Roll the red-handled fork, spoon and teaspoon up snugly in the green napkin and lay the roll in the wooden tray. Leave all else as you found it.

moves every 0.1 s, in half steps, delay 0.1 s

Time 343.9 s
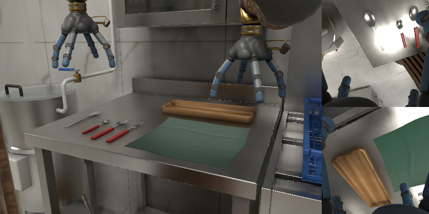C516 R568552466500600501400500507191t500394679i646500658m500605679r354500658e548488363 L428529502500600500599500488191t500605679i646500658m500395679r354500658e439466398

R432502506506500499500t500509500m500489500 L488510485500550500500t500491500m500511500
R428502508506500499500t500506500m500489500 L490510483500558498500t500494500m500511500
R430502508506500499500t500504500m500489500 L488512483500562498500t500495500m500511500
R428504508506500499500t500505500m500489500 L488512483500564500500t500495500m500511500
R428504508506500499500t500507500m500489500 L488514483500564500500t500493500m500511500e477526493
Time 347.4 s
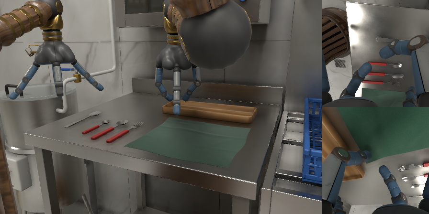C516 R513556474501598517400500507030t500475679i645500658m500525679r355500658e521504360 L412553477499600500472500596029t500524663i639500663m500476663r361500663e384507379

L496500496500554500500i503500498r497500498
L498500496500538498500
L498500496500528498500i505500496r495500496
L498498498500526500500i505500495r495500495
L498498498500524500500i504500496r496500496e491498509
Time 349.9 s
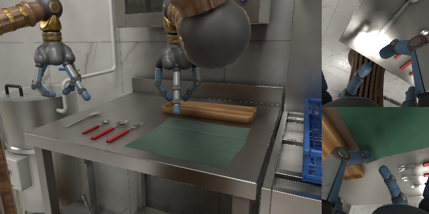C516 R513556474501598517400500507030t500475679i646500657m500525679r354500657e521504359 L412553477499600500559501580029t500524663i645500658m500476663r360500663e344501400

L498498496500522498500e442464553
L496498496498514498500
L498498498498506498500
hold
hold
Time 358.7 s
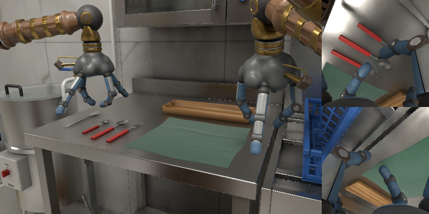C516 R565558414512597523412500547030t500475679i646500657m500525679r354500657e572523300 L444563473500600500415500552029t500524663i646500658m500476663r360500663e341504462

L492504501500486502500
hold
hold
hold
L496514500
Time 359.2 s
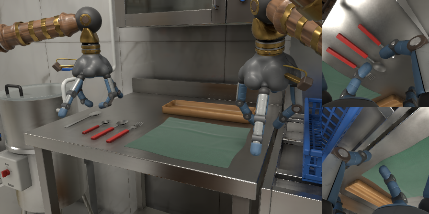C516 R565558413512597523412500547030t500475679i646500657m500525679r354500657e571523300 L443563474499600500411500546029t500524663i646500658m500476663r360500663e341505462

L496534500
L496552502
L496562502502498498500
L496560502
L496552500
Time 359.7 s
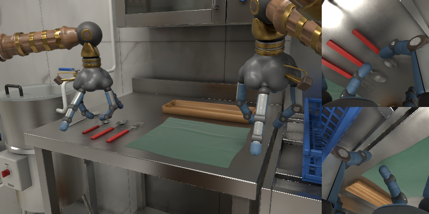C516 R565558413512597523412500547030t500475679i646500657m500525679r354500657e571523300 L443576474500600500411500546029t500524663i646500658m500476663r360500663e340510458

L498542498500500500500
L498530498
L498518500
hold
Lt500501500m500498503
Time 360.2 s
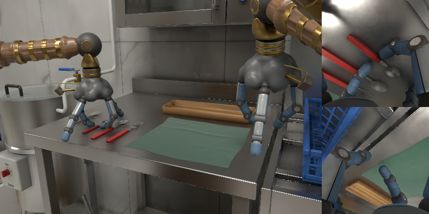C516 R565558413512597523412500547030t500475679i646500657m500525679r354500657e571523300 L443582475502600499411502546027t500524662i646500658m500477661r360500663e339513455

hold
L496514498t500498501m499499503
L496508498t500496501m499502502
L496504498
Lt500495500m500503501
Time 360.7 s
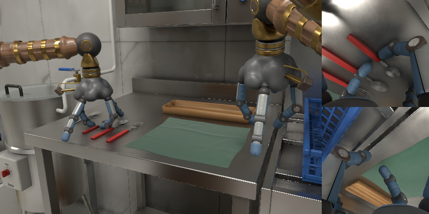C516 R565558413512597523412500547030t500475679i646500657m500525679r354500657e572523300 L443582474502600499411502546024t500521663i646500658m500477662r360500663e339513455

Lt500495500m500504501
Lt500495500
Lt500495500m499505500
R498498500 L494506501t500495500m500505500
Lt500495500m500505500
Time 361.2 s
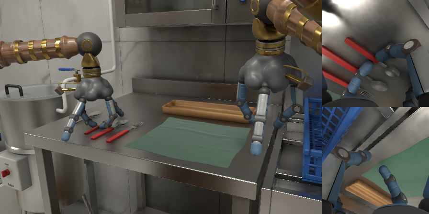C516 R565558413512597523412500547030t500475679i646500657m500525679r354500657e572523300 L443582474501600499411502546012t500514663i646500658m500481663r360500663e339513456

Lt500498500m500499500
Lt500499499i499500501m500503498r495500496
Lt500497497i494500505m500507495r499500499
Lt500496496i492500506m500510493r504500503
Li492500506m500509494r507500506
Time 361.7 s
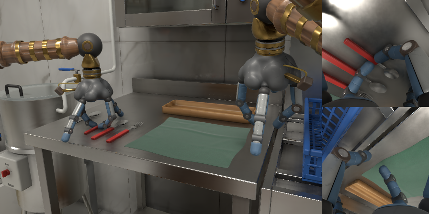C516 R565558414512597523412500547030t500475679i646500657m500525679r354500657e572523300 L442583475500600500411500546007t500511662i642500660m500484662r359500662e340513456

L500498496i492500506r508500506
L500488496i492500506r508500506
L500474498t500495497i492500506r508500506
L498460498i492500505r506500504e504480516
L504448498500502500500i492500505e506474521
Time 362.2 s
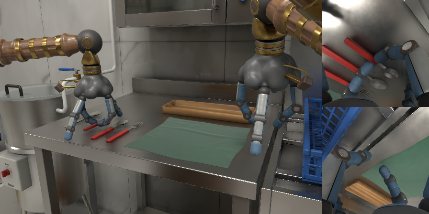C516 R565558414512597523412500547030t500475679i646500657m500525679r354500657e572523300 L443579475500600500411500546007t500511662i632500668m500484661r369500670e340512457

L531450488500518500500i492500505m499508495
L560460479500538500500i491500505r503500502
L582478475500552500500i491500504r504500502
L595492471500558500500
L599498469500560500500i495500502r502500501
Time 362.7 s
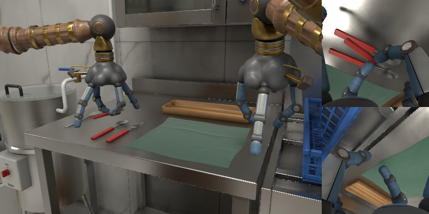C516 R565558414512597522412500547030t500475679i646500657m500525679r354500657e572523300 L460569470500600500434500575007t500511662i618500676m500484661r375500673e356503467

L597498467500560500500r504500502
L595498467500560498500e599470523
L595498469500562498500
L597498469500562498500r503500501
L597500469500560498500
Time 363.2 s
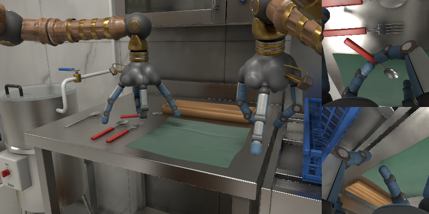C516 R565558413512597522412500547030t500475679i646500657m500525679r354500657e572523300 L485569462499600500482500598007t500511662i616500677m500484661r379500675e379497473

L595498469500560496500r503500501
L595498471502560496500r504500502e598474493
L591502472502556498500e597476487
L582508475500550498500e588486480
L552526482500534496500e554502482
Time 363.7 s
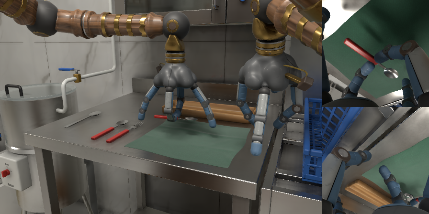C516 R565558413512597522412500547030t500475679i646500657m500525679r354500657e572523300 L512570454499600500537500593007t500511662i615500677m500484661r384500677e408490472

L521540492502516496500
L502542500
L496534500500500498500
L496520500
hold
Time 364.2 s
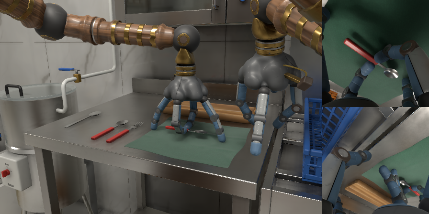C516 R565558414512597523412500547030t500475679i646500657m500525679r354500657e572523300 L518579452500600500549500587007t500511662i616500676m500484661r383500677e416493468

hold
hold
Lt500495496i500500501m500508495r501500500
Lt500500498i507500497m500504497r493500496
Lt500508500i520500489m500497500r483500491
Lt500513501i522500487m500492501r472500482
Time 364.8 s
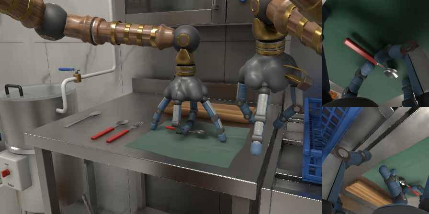C516 R565558413512597523412500547030t500475679i646500657m500525679r354500657e572523300 L518580452500600500548500587010t500514662i624500673m500484661r376500673e416493468

Lt500512501i516500489m500490502r477500484
Lt500507501i512500490m500493502r488500490
Li505500496m500497501r495500496
Li509500492
Li505500496
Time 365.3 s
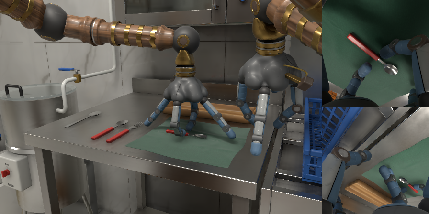C516 R565558413512597523412500547030t500475679i646500657m500525679r354500657e572523300 L518580452500600500548500588030t500525663i642500661m500475663r354500658e415494468

Li503500497
hold
L496496498
L496492498i503500497
L498476500
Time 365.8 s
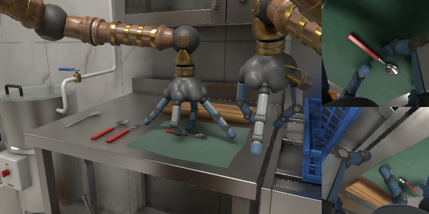C516 R565558413512597523412500547030t500475679i646500657m500525679r354500657e572523300 L518579452500600500548500588030t500525663i643500660m500475663r354500657e415494468

L496460500500498500500i504500496
L480452502500484500500
L464456504500468500500
L449474510500454500500e457500513
L441492511500444500500e449512510
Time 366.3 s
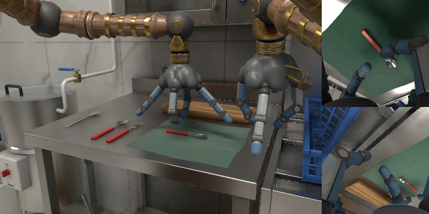C516 R565558413512597523412500547030t500475679i646500657m500525679r354500657e572523300 L511569453500600500527499596030t500525663i643500660m500475663r354500657e408491471

L437500511498440500500e444522506
L437500509498440500500
L437498509500442502500
L437500509500442502500
L437500511500440502500
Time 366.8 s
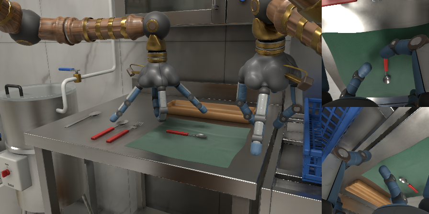C516 R565558413512597523412500547030t500475679i646500657m500525679r354500657e572523300 L496569456501600500476500597030t500525663i643500660m500475663r354500657e394497472

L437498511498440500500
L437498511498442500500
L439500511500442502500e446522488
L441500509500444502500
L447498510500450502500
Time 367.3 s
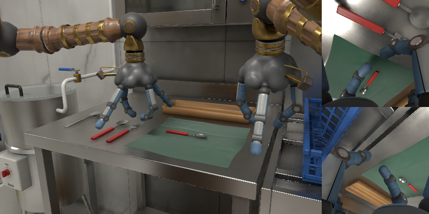C516 R565558413512597523412500547030t500475679i646500657m500525679r354500657e571523300 L477569460501600500423500564030t500525663i643500660m500475663r354500657e373506468

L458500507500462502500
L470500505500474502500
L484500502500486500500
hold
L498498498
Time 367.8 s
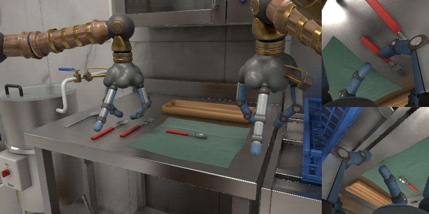C516 R565558413512597523412500547030t500475679i646500657m500525679r354500657e571523300 L471569461500600500411500545030t500525663i643500660m500475663r354500657e367510465

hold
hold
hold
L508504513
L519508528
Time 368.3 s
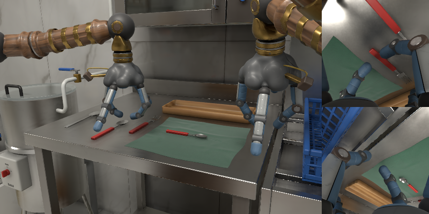C516 R565558413512597523412500547030t500475679i646500657m500525679r354500657e571523300 L471569461500600500411500546030t500525663i643500660m500475663r354500657e367510465

L533512543
L540518552500502500500e542484513
L543520558
L541520558
L529528541
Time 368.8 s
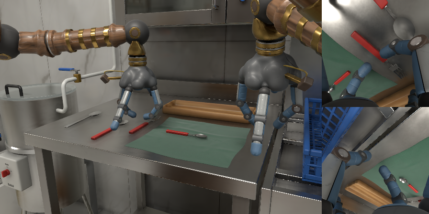C516 R565558414512597522412500547030t500475679i646500657m500525679r354500657e572523300 L481574475499600499411500546030t500525663i643500660m500475663r354500657e376507468

L512534521
L503534506
L498534500r503500503
L496526498
Lr509500509
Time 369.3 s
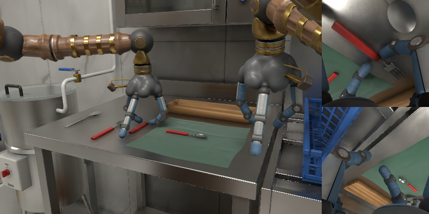C516 R565558413512597523412500547030t500475679i646500657m500525679r354500657e572523300 L485582479502600503411500546030t500525663i643500660m500475663r347500651e380509467

Li502500498r507500507
Li503500498r508500508
Lt500497500i503500497m500503500r509500509
Lt500495500m500505500r507500507
Lt500495500i501500499m500505500
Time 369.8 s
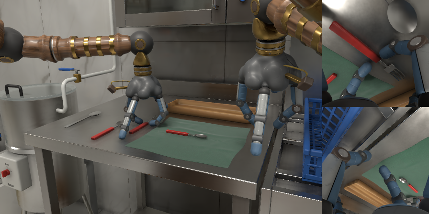C516 R565558413512597523412500547030t500475679i646500657m500525679r354500657e572523300 L485582480502600504411500546027t500524663i645500658m500477663r348500651e380510467

Lt500495500m500505500
Lt500495500m500505500
Lt500495500m500505500
Lt500495500m500505500
Lt500499499m500501499
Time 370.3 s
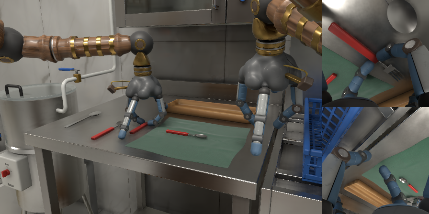C516 R565558413512597523412500547030t500475679i646500657m500525679r354500657e572523300 L485582480502600504411500546012t500516663i646500657m500484664r348500651e380510467

Lt500498498i497500502m500505496r507500507
Lt500495496i493500506m500509493r511500511
L496506496t500494495i492500506m500510492r512500511
L496494496i492500506m500509494
L496482496t500493495i492500506m500509494r510500509
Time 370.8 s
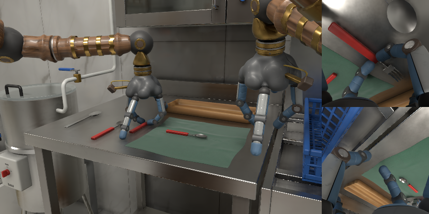C516 R565558413512597523412500547030t500475679i646500657m500525679r354500657e572523300 L485581480502600503411500546010t500515662i639500663m500485662r350500653e380509467

L496468496t500494496i492500506r507500507e513478513
L500454496494502503500i492500505r508500506
L513446489496518502500i492500505r508500506
L528452477498536500500i492500505r508500506
L541472469500548500500i492500505r508500505
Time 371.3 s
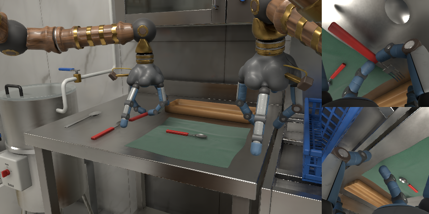C516 R565558413512597523412500547030t500475679i646500657m500525679r354500657e572523300 L487571478500600500416500555010t500515662i628500670m500485662r363500665e382504470

L550492464500558500500i491500505r508500505
L554500464500562500500i492500504r508500505
L552498464500560500500i494500503r508500505e559472503
L552498462500560500500r508500505e559472501
L552496464500560498500r509500504e558478498
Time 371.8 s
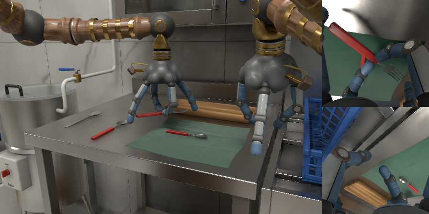C516 R565558413512597522412500547030t500475679i646500657m500525679r354500657e572523300 L502569468499600500458500591010t500515662i617500677m500485662r375500672e396497471

L552498462500562498500r507500504e558482494
L552498464500562498500r506500502e559482491
L552500462500560498500e559480489
L550498464500560498500e559484485
L550502464500558498500e559486483
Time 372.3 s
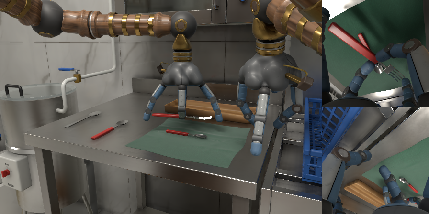C516 R565558413512597523412500547030t500475679i646500657m500525679r354500657e572523300 L517569458500600500517500599010t500515662i616500677m500485662r385500677e412491470

L545512467500552498500
L528526479502534498500
L509538491502514498500
L500540498500504498500
L498534500
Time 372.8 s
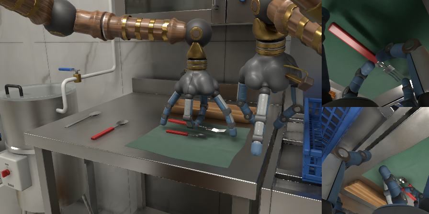C516 R565558413512597523412500547030t500475679i646500657m500525679r354500657e572523300 L526576453500600500548500588010t500515662i616500677m500485662r385500677e423490466

L496520498
hold
hold
L496504498500500500500
Lr501500501
Lt500498497i506500497m500505496r497499499
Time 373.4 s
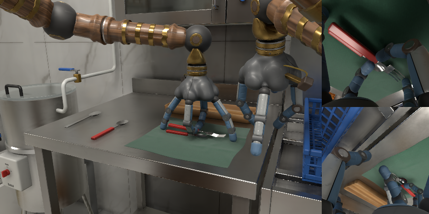C516 R565558413512597523412500547030t500475679i646500657m500525679r354500657e572523300 L526579453500600500549500587010t500515662i617500676m500485662r385501676e423493465

Lt500505499i517500490m500497499r487499493
Lt500509500m500491500r477500487
Lt500509501i516500489m500490501r475500485
Li514500490r482500487
Lt500502501i511500492m500497501
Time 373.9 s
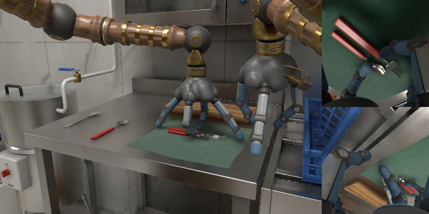C516 R565558414512597523412500547030t500475679i646500657m500525679r354500657e572523300 L526580453500600500549500587028t500524663i636500665m500477662r360500663e423493465

Li507500494
L498498500t500499500i502500498
Li501500499
Li504500496
L498496498i504500496
L498492498
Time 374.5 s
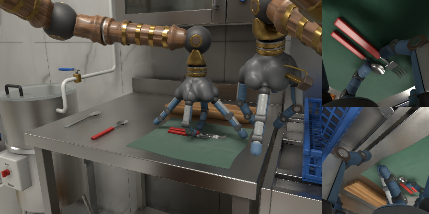C516 R565558413512597523412500547030t500475679i646500657m500525679r354500657e572523300 L526580453500600500548500587030t500525663i643500660m500475663r354500657e423493465

L496476498
L492458501500498500500
L474450505500484500500i504500496
L453454509500468500500e456486523
L427474516500454500500i503500497e436498525
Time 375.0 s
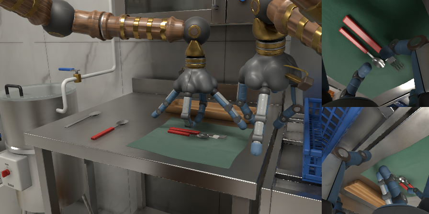C516 R565558413512597523412500547030t500475679i646500657m500525679r354500657e572523300 L523571453500600500541500591030t500525663i643500660m500475663r354500657e417490468

L412492520498446500500
L407500518498442500500
L407500518498440502500
L407500518498438502500i503500497
L408500520500438502500
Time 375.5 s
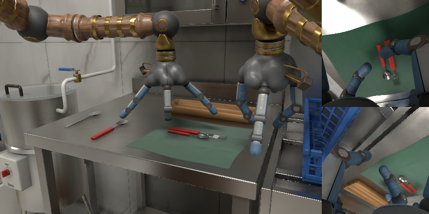C516 R565558414512597523412500547030t500475679i646500657m500525679r354500657e572523300 L501569458501600500494500600030t500525663i642500661m500475663r354500657e398495472

L406500521500440502500e413524496
L406500521498440502500i503500497e413522492
L405500519498440502500e414526486
L407500518500442502500i503500497
L413500518500444502500i503500497
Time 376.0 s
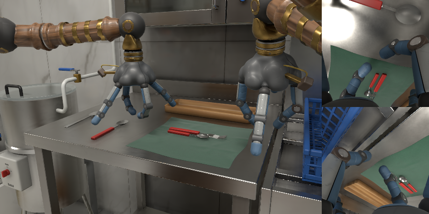C516 R565558413512597523412500547030t500475679i646500657m500525679r354500657e571523300 L476569464501600500439500579030t500525663i641500662m500475663r354500657e372503470

L421502517498450502500i503500497
L437502513498462502500i503500497
L457500509500472502500i503500497
L478498502500486502500
Li505500496
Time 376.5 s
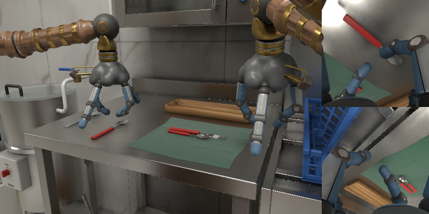C516 R565558413512597523412500547030t500475679i646500657m500525679r354500657e571523300 L457569468500600500411500546030t500525663i637500665m500475663r354500657e353510463

L500500498
Li506500495
L498502498i505500496
L496516498i504500496
L494532499
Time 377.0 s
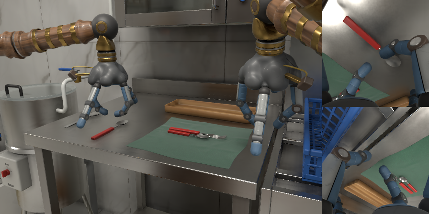C516 R565558414512597523412500547030t500475679i646500657m500525679r354500657e572523300 L457569468500600500411500546030t500525663i643500661m500475663r354500657e353510463

L494544499e495514491
L494548499e495514491
L496540500e497514490
L496530498e499512492
L498516498e502506496
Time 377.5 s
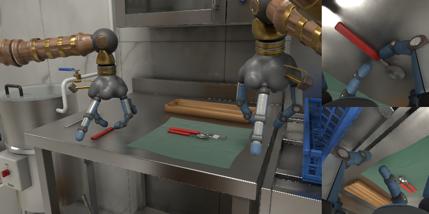C516 R565558414512597523412500547030t500475679i646500657m500525679r354500657e572523300 L456581468500600500411500546030t500525663i645500658m500475663r354500657e352514460

Le502502500
hold
L498500500500498500500
hold
L498500498t500501501
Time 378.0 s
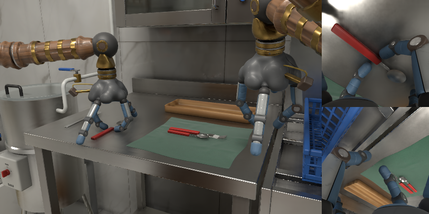C516 R565558413512597523412500547030t500475679i646500657m500525679r354500657e572523300 L456583468500600500411500546029t500524662i645500658m500476662r354500657e352514460

Lt500498501m499502501
Lt500496501m500504501
Lt500495500m500504500
Lt500495500m500505500
Lt500495500m500505500
Lt500496500
